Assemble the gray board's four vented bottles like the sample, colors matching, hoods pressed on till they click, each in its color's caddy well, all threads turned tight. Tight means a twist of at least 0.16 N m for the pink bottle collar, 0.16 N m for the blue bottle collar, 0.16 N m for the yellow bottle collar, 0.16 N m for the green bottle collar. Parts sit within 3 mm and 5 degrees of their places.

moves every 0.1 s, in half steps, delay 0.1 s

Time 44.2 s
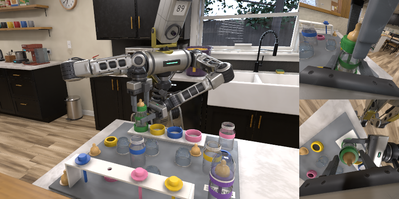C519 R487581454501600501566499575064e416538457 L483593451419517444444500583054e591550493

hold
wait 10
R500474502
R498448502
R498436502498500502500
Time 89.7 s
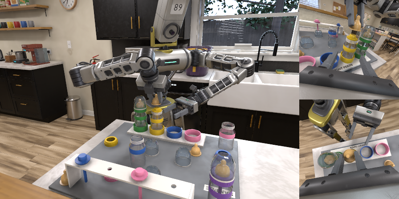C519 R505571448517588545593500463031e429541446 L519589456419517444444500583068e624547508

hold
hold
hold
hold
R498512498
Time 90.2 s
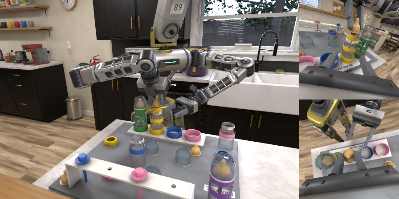C519 R505572448518588545593500463031e429542446 L519589456419517444444500583068e624547508

R498524498
R498528500
R498524500500500500514
R500514500
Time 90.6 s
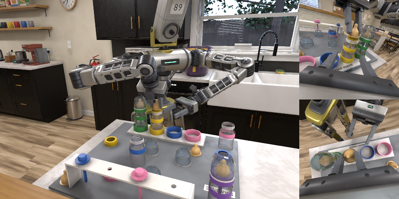C519 R505577448518588545593500463031e429543446 L519589456419517444444500583068e624547508

R500506500
hold
hold
hold
R500470500
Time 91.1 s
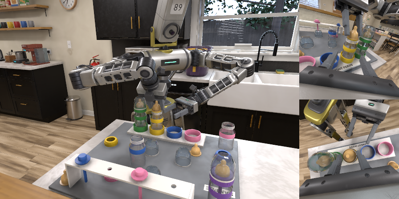C519 R505578448518588545593500463045e428544446 L519589456419517444444500583068e624547508

R498440498e506474494
R488422494496500502500
R472424490492500504525
R442458480484500506500
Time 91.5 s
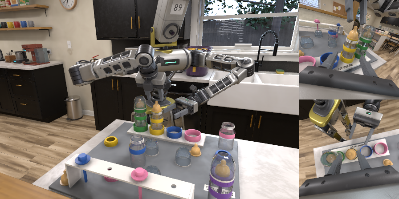C519 R503565447517589543593500463045e429540446 L519589456419517444444500583068e624547508

R416502467478500508500
R406534463476500510500
R408548465476500510500
R414556467476500510500
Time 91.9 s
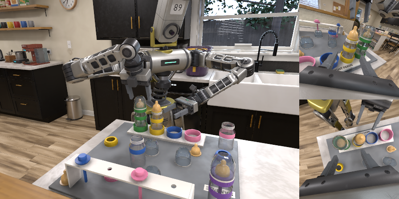C519 R486567440512595528593499463070e420538453 L519589456419517444444500583068e624547508

R418560467476500510500
R422566467478500510500
R426570470478500510500
R432576474480500508500
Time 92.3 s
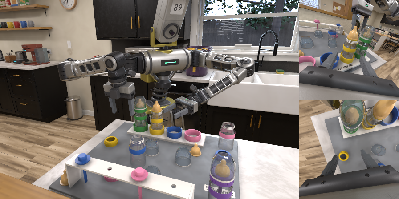C519 R468580433505599512593500463070e408539466 L519589456419517444444500583068e624547508

R440580478484500508500
R456574484488500506500
R474564490492500502500
R488538494
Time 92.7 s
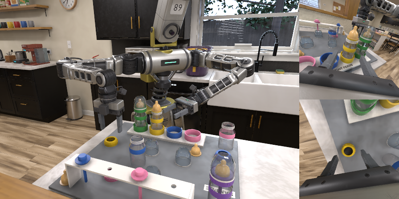C519 R457596429500600501593500463070e403538475 L519589456419517444444500583068e624547508

R496512498498500500500
hold
hold
R502518500
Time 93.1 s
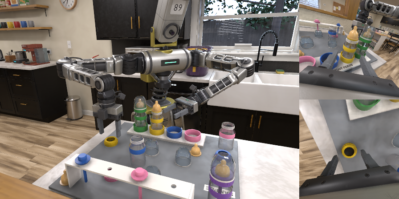C519 R456599429501600500593499463070e402538477 L519589456419517444444500583068e624547508

R502538502
R502546502
R500542500500500502500
R500526500
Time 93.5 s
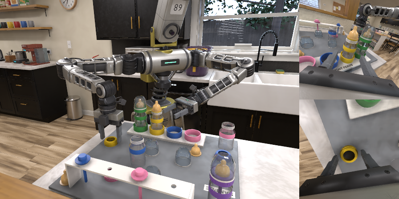C519 R456607429500600500593500463070e402538476 L519589456419517444444500583068e624547508

hold
hold
R500500500500500500478
R500500500
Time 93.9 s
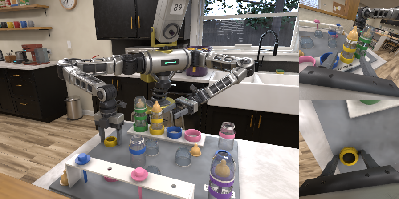C519 R456609429500600500593500463070e403539475 L519589456419517444444500583068e624547508

hold
hold
hold
R500500500500500500493
hold
R500500500500500500504
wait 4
R502468500 L474504486
R504434502500496500500 L450510470
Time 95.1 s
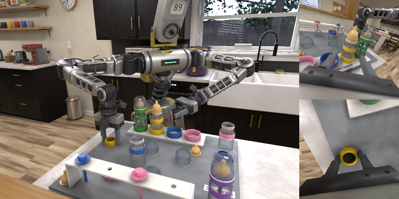C519 R456609429499600500593501463054e403539475 L518589456419517444443500582068e624547508

R512408504500488500500 L436512462
R522392508500478500500 L438512460500498500500
R538388514500466500500 L446510464
R552394520502452500500 L458510470
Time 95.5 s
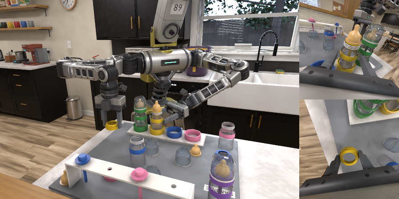C519 R460588430500600499597500474054e403538475 L505592448419517444443500582068e613549498

R568406526502438500500 L476506482
R580416529502426500500e550494426 L492502494500500500482e492500494
R592428535500416500500 Le496490496
R600440537500408500500
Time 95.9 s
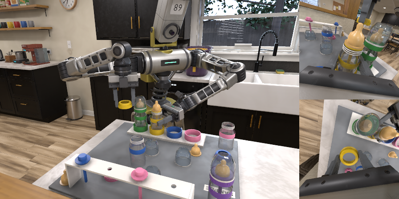C519 R475568436500600500597500522054e410538463 L501593444419517444443500582054e607550495

R604462541502404500500e589478423
R604484539502404500500e584464439 L500500500500500500494
R596520537500412500500e572478452
R578552531500428498500e560504464
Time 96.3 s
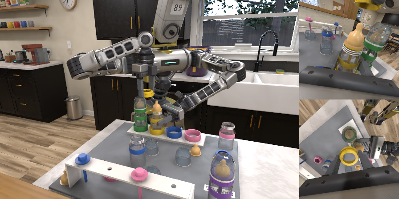C519 R497562444499600500560501580054e428533447 L501593445419517444443500582054e606549494

R546572516502458498500e526520482
R516568504500486498500e502528496
R500542500e494522502
R498516500e496508502
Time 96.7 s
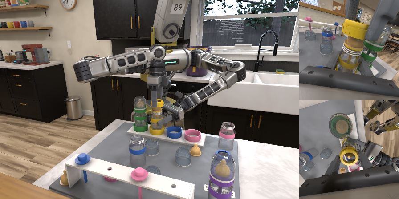C519 R505575447500600500536500593054e435535442 L501593445419517444443500582054e606549494

R498502500500500500500e496500502
Re498494502
hold
hold
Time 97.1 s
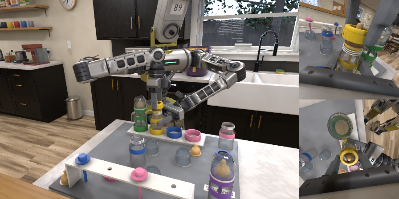C519 R505576447500600500536500593054e435536443 L501593445419517444443500582054e606549494

R500512500
R500524500
R500522502
R500514500
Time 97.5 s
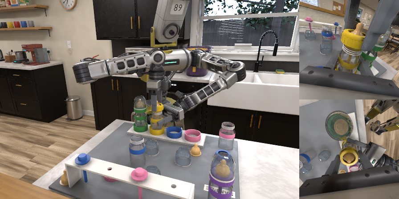C519 R505579447500600500536500593054e434537443 L501593445419517444443500582054e606549494

R502506500
R502502500
R500500502
R496500500
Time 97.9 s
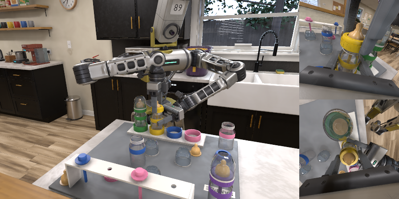C519 R505580447500600500537500593054e434538443 L501593445419517444443500582054e606549494

R498502498
hold
R502506498
R502510500
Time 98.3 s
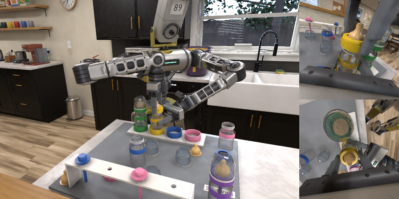C519 R505581447500600500537500593054e434538443 L501593445419517444443500582054e606549494

hold
R500504502
hold
hold
R500504500500544500500
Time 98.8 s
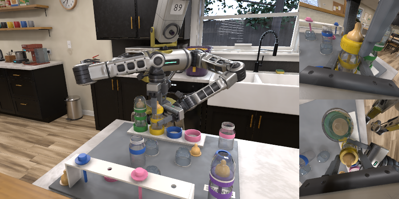C519 R505581447500600500537500593055e434538443 L501593445419517444443500582054e606549494

R500504500500588500500
R500504500500604500500
R500504500500606500500
R500504500500608500500e496492502
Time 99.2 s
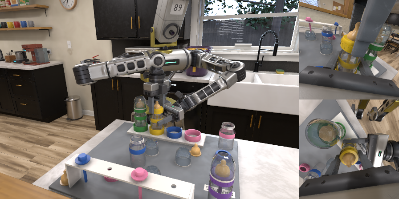C519 R505581447500600500577500564055e434538443 L501593445419517444443500582054e606549494

R500504500500608500500
R500504500500608500500
R500504500500608500500
R500504500500608498500
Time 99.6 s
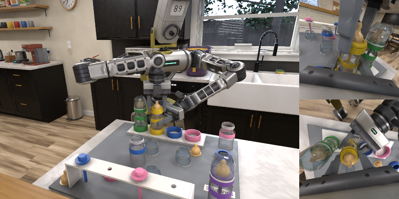C519 R505581447499600500600501492055e434537443 L501593445419517444443500582054e606549494

R500504500500608498500
R500504500500606500500
R500504500500606500500e498490502
R500504500498608500500
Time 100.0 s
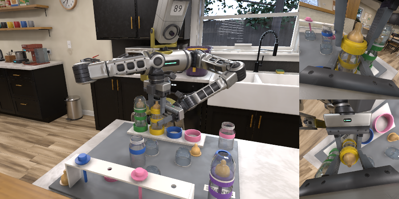C519 R505582447500600500565501424055e434537443 L501593445419518444443500582054e606549494

R500504500498608500500
R500504500500608500500
R500504500500608500500
R500504500498608500500
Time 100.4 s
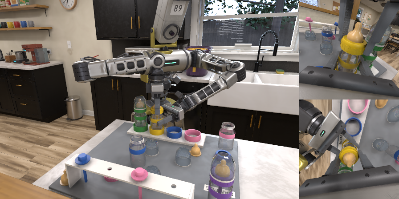C519 R505582447500600501492500400055e434536443 L501593445419517444443500582054e606549494

R500504500498608500500
R500504500498608500500e500494500
R500504500500608500500
R500504500500606500500
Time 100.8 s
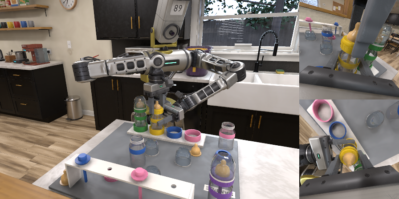C519 R505582447500600500424500435055e433535443 L501593445419517444443500582054e606549494

R500504500500606500500
R500504500500606500500e500492502
R500504500500608500500
R500502500500608500500
